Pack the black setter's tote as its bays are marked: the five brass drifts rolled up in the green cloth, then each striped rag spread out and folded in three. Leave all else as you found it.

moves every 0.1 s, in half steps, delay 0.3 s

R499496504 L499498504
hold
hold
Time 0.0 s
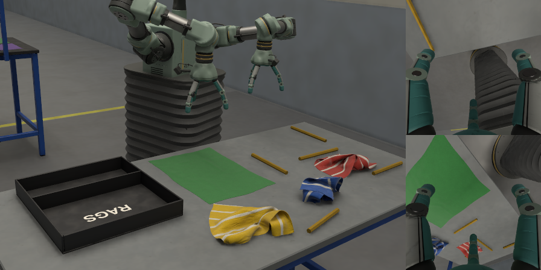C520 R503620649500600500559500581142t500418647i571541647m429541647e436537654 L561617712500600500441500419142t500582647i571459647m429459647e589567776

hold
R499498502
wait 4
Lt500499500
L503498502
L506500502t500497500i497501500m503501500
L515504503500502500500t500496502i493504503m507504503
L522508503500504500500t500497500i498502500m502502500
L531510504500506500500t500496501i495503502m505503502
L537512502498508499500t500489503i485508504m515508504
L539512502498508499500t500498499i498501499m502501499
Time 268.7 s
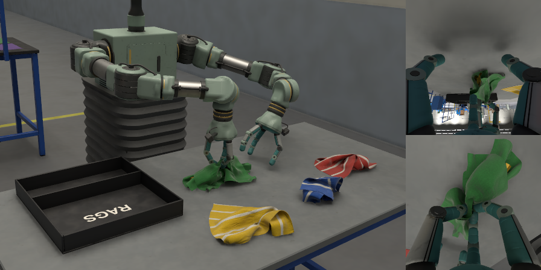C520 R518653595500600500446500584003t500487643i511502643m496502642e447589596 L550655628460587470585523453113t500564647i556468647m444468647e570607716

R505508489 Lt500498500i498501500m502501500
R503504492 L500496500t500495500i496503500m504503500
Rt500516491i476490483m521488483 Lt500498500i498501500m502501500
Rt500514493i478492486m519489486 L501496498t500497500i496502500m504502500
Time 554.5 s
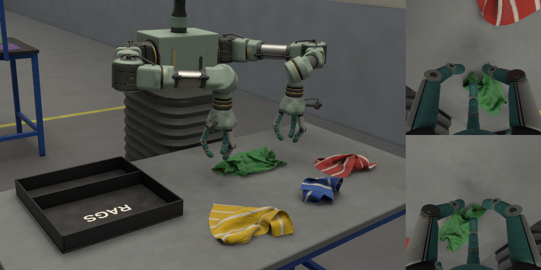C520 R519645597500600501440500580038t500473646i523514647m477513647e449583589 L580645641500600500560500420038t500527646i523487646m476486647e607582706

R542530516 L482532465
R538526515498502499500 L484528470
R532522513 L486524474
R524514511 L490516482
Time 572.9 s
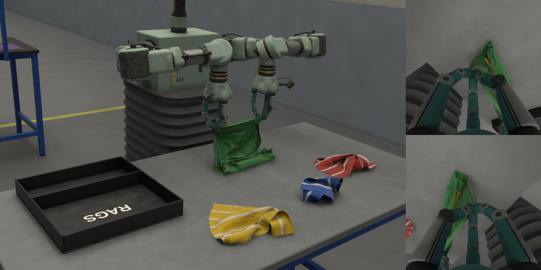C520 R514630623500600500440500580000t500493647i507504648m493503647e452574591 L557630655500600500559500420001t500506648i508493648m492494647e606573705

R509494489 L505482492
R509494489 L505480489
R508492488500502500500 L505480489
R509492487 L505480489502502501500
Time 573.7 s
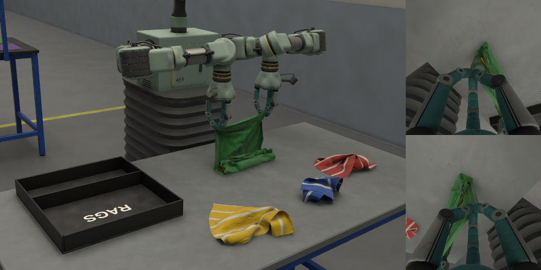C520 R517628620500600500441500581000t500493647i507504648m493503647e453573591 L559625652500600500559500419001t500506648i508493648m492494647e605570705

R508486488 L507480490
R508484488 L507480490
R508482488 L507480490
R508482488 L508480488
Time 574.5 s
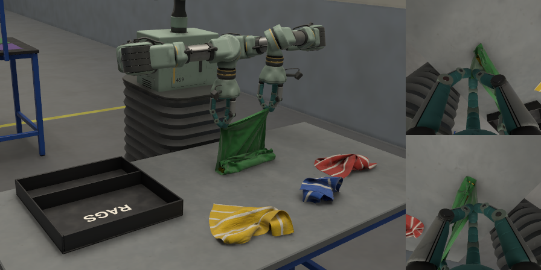C520 R520625615500600500441500581000t500493647i507504648m493503647e454570592 L562619647500600501559501419001t500506648i508493648m492494647e603566704

R505484492 L505482492
R504486493 L504486493
hold
hold
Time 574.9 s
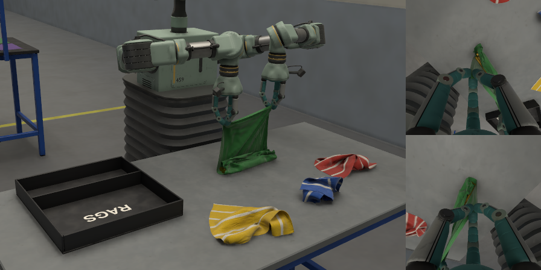C520 R522622613500600500441500581000t500493647i507504648m493503647e455568592 L564616645500600500559500419001t500506648i508493648m492494647e603564703

hold
R499496502 L499496502
hold
hold
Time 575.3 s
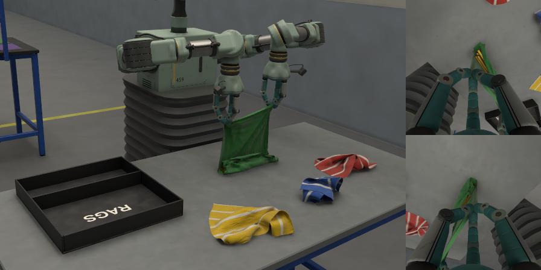C520 R522621612500600500441500581000t500493647i507504648m493503647e455567593 L564615644500600501559501419001t500506648i508493648m492494647e602563703

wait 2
R499496502
L501494503
R500492500 L502494501
R501490498 L503492499
R502486497 L501490498
R502484497 L501488498
R502482497 L501488498
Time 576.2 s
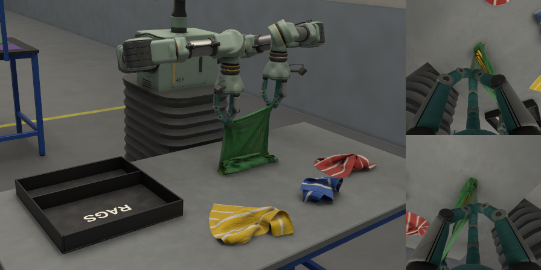C520 R523621612500600500441500581000t500493647i507504648m493503647e455567593 L564615644500600500559500419001t500506648i508493648m492494647e602563703

R501482496 L502488497
R502482497 L502488497
R502482497 L502488497
R502482497 L504488498
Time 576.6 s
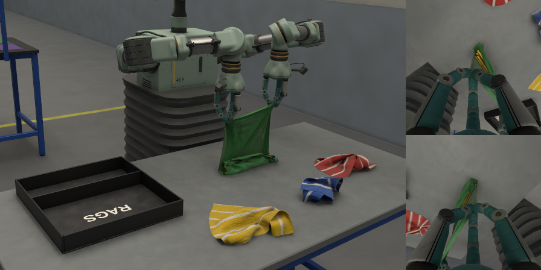C520 R523619611500600500441500581000t500493647i507504648m493503647e455565593 L565614644500600501559500419001t500506648i508493648m492494647e602562703

R503482495 L504488498498500499500
R503482495 L504488498
R503484495 L502488497
R502484497 L501490498
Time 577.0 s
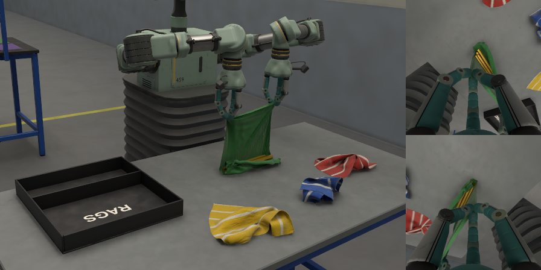C520 R524616610500600500441500581000t500493647i507504648m493503647e456563594 L565612643500600500559500419001t500506648i508493648m492494647e601561703

R501486498 L501490498
R499488497
L500492500
hold
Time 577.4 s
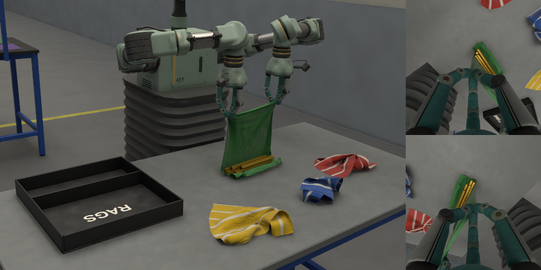C520 R524614609500600500441500581000t500493647i507504648m493503647e456562594 L566611642500600500559500419001t500506648i508493648m492494647e601560703

R499496502
hold
hold
hold
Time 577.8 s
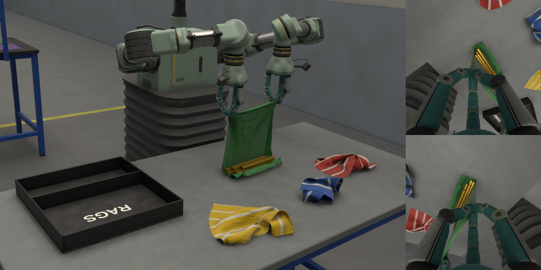C520 R525613609500600500441500581000t500493647i507504648m493503647e456561595 L567610641500600500559500419001t500506648i508493648m492494647e601559703

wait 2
R494498506 L496500507
R491500511 L491502511
R484506521 L483508522
R477512528 L475512531500498500500
R472516536 L468518541
R466518542 L462522547
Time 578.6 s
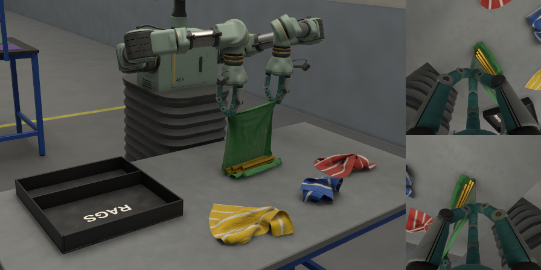C520 R524613610500600500441500581000t500493647i507504648m493503647e455561594 L565611643500600500559500419001t500506648i508493648m492494647e601560703

R463520545500498500500 L459524552
R462524547 L457526551501500503500
R462528547502498501500 L457528551502500504500
R462530544505500503500 L458532549504500505500
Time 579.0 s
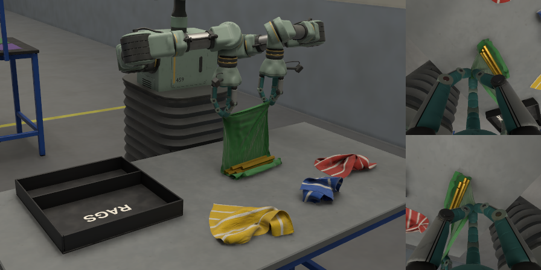C520 R520616615500600500441500581000t500493647i507504648m493503647e454563593 L561614648500600500559499420001t500506648i508493648m492494647e602562704

R462532544508500505500 L461536549508500505500
R463536543510500507500 L462540547510500507500
R466538542512500508500 L462542544512500508500
R466540542513500509500 L463542543512500510500
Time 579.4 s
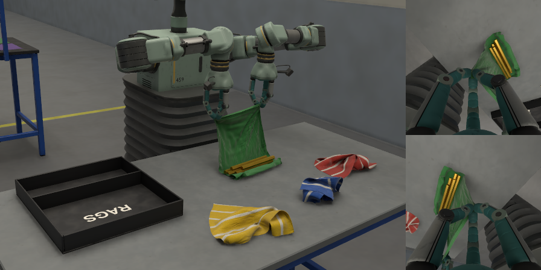C520 R514621622499600501440499580000t500493647i507504648m493503647e451567592 L554619656499600501559501420001t500506648i508493648m492494647e604566705

R467540540512500510500 L463542543512500510500
R465540539512500510500 L463544543512500510500
R467542540511500509500 L464544544513500509500
R468542539512500508500 L466546542512500508500
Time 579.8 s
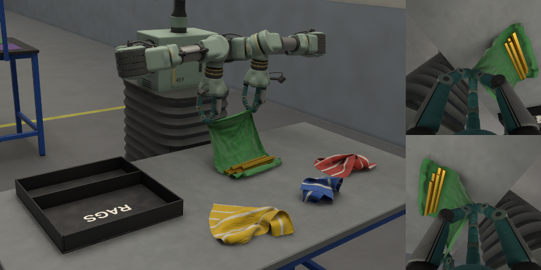C520 R507628630494599508441490580000t500493647i507504648m493503647e450574590 L547627664493599508559510420001t500506648i508493648m492494647e605574704

R468546539510500507500 L467548540510500507500
R469548537508500505500 L469550537508500505500
R471552534 L470554535
R474556533 L472556532
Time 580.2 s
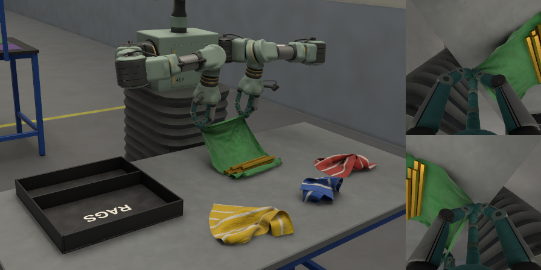C520 R503634635490599514441483579000t500493647i507504648m493503647e450579590 L542634670489598514559518421001t500506648i508493648m492494647e605580703

R475558531 L475558531
R475560531 L476558530
R476560530 L477560528
R477560528 L479560525
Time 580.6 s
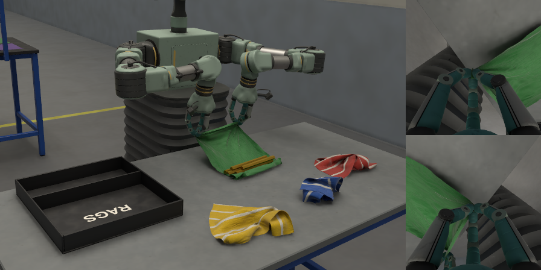C520 R498643641488598517442479579000t500493647i507504648m493503647e449587589 L538643676487598517558521422001t500506648i508493648m492494647e605587702

R483558522 L484558521
R487552516 L487552516
R493540510 L492540512
R496526507 L495526508
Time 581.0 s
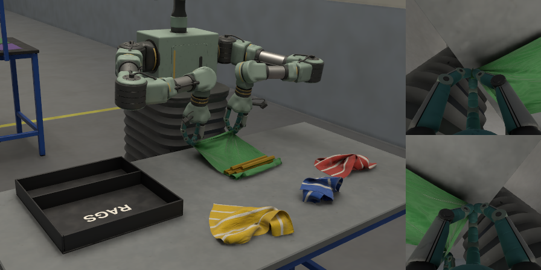C520 R494655645488598517442479579000t500493647i507504648m493503647e449596590 L534655680487598517558521422001t500506648i508493648m492494647e604597701

R497514505 L497514505
hold
hold
hold
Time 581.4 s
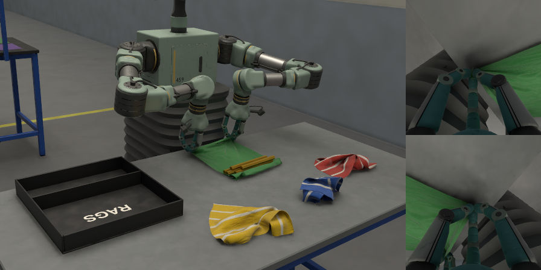C520 R494660646488598517442479579000t500493647i507504648m493503647e448600590 L533660681487598517558521422001t500506648i508493648m492494647e604601701

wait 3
R496498502t500525483i468481473m528485476 L499498504t500474483i470519475m529518476
R494498501t500514491i481488486m517491488 L500498507t500486490i481513486m518511487
R492496502t500498497i499499496m500501497 L502498508t500502497i498503496m502502497
R491496503t500493499i505503499m495504500 L501498510t500508499i504499499m496498500
R491496503t500493500i506504499m494506501 L501498510t500507499m496497500
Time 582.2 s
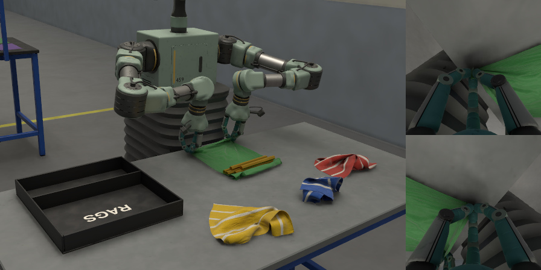C520 R493661646488598517442479579000t500493647i507504648m493503647e448601590 L533661681487598517558521422001t500506648i508493648m492495647e604602701

R491498503t500490501i509506500m492507501 L501498510t500510500i508496501m492495501
R490498501499502502500t500492500i508505500m492505500 L502498508498502499500t500508500m493496500
R490496501t500494500m494503500 L503496507t500506500i506497500m494497500
R487492498t500495500i505503500m494503500 L505494510t500505500i505497500m494497500
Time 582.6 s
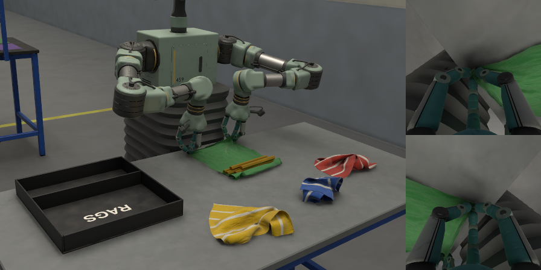C520 R492661647488598517442479578014t500484647i513507646m488507646e447601590 L534661683487598517558521422013t500515646i512493647m488493647e604602702

R481488497500500500500 L509488515t500504500i504497500
R477480495t500496500i504502500m496502500 L515480517t500504500i504497500m496498500
R478474490 L517474514
R484468485 L520468506i502499500
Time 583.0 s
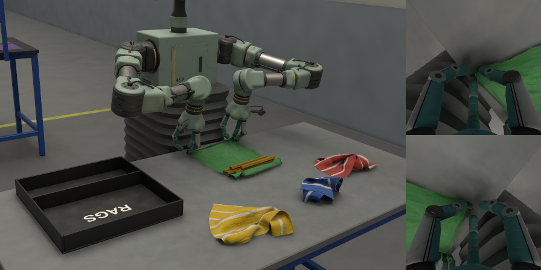C520 R490660646487598517442479579028t500478646i519511646m481511646e446600590 L534660684488598516558520421026t500522646i518490647m482489646e605602703

R493466481 L521466497m499499500
R501466479 L521466490
R506466480 L521466485
R508466481 L520466484t500501500
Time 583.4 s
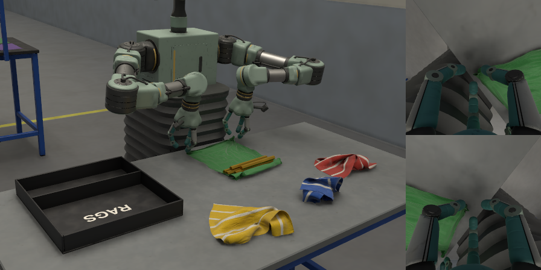C520 R487656644488598517442479579034t500475646i522513646m478513646e441597589 L538656685488598516558520421033t500525646i522487647m479488647e607598707

R506468483 L519468486
R504474486 L514474490
R504480491 L509482494
L505488496
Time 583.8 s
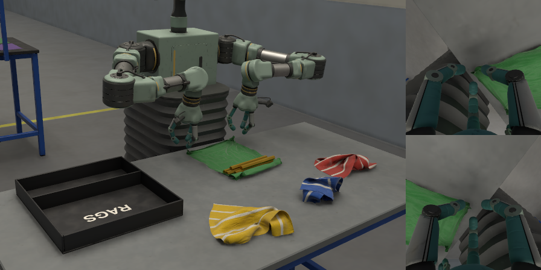C520 R488651641488598517442479579035t500475646i522513646m478513646e440593589 L541651683488598516558520421034t500525646i522487647m478487647e608594709

R501492498
hold
hold
R499498502
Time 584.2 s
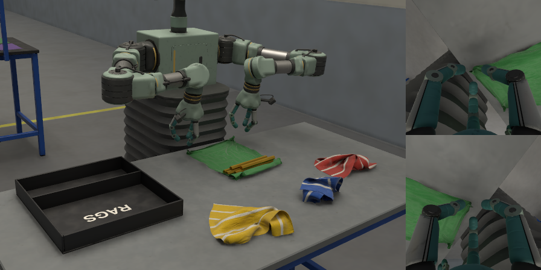C520 R489648639488598517442479579035t500475646i522513646m478513646e439591589 L543649682488598516558520421034t500526646i522487647m478487647e609591710

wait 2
R502498497 L502496497
R509496489497500498500 L509496489498500499500
R518496476495500497500 L519494474495500497500
R530494462492500495500 L530494462492500495500
R541492448489500491500 L539492447488500492500
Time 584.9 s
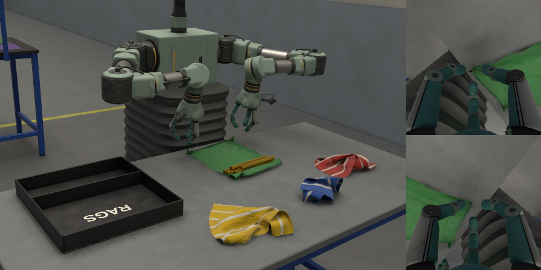C520 R489648638488598517442479579035t500475646i522513646m478513646e439590589 L543648681488598516558520421034t500526646i522487647m478487647e609591710

R550492437488500490500 L549492436488500490500
R556490432486500489500 L553490429486498489500
R559492428485500490500 L555490426486498489500
R560492427485500490500 L555492423485500490500
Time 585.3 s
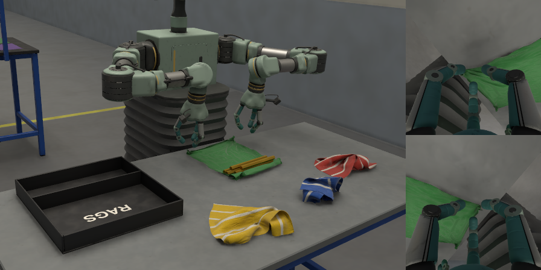C520 R494648632491599512441485580035t500475646i522513646m478513646e440588588 L548648674491599512558515420034t500526646i522487647m478487647e609589710

R560496427485500490500 L555496423485500490500
R561500428487500491500 L553502425488500492500
R560506429 L551506426493500493500
R562512430 L548512426
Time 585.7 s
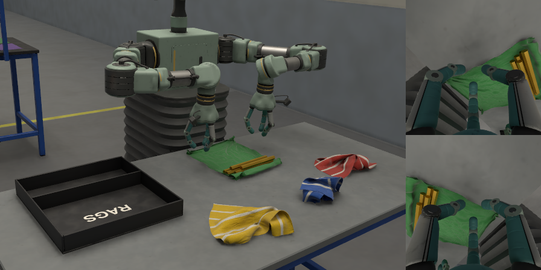C520 R504647620496600505441494581035t500475646i522513646m478513646e442585589 L557647662496600505559506420034t500526646i522487647m478487647e609585709

R562516430 L547516428
R564520432 L546518430
R562520433 L545520431
R557518442 L539520437
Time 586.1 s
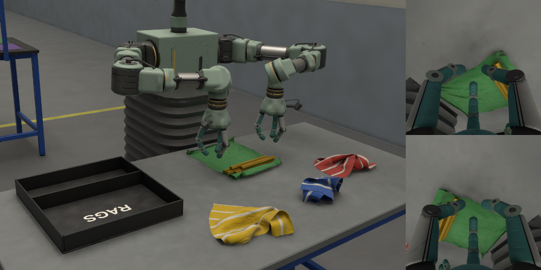C520 R515648608499600500441499581035t500475646i522513646m478513646e446584589 L566648649500600501559501419034t500526646i522487647m478487647e607584706

R549516451 L533518445
R536512464 L523512460
R524506475 L516506475
R513502487 L509502487
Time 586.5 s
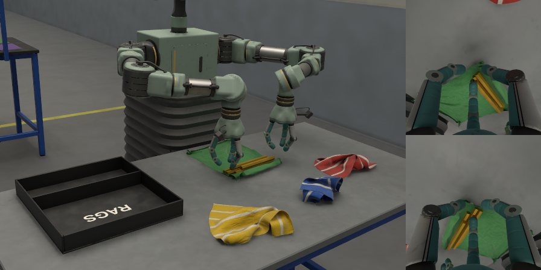C520 R525652597499600500441499581035t500475646i522513646m478513646e454586590 L573652638500600501559501419034t500526646i522487647m478487647e605585701

hold
hold
hold
hold
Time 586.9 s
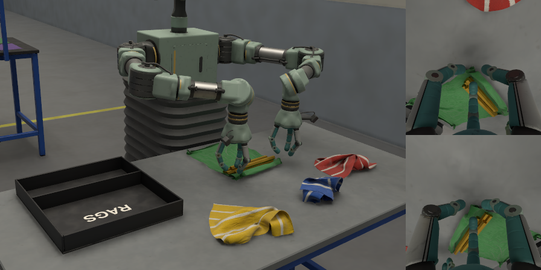C520 R529653592499600500441499581035t500475646i522513646m478513646e459587591 L576653633500600501559501419034t500526646i522487647m478487647e603586698

R499500502 L497500501
R499506504 L497504501
R503512507 L498512499
R505518508501500498500 L499518497i499501500m501500500
R506522509t500504499i496498499m505497499 L499524497t500499500
R506526509t500500501i501500500m500501500 L499526497497500501500
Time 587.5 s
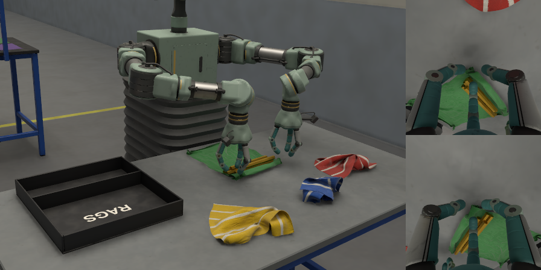C520 R529654592500600500441500581035t500475646i522513646m478513646e459587591 L576654633500600500559500419034t500526646i522487647m478487647e603587698

R506526509t500503499i496498499m504498499 L498526496
R506524509498500499500t500499501i501501501m498501501 L498524496i499500500m500501500
R506520506t500499500 L498520499t500499500i500500499
R504514505 L498514499i500500499
